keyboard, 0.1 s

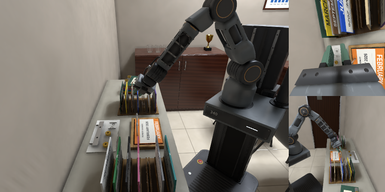R -36 383 785, -47 72 51, 85 52 4, 22. Base. Camera 569, 0 46 89, 100 1 0

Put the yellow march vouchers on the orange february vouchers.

> a9 w15 l4
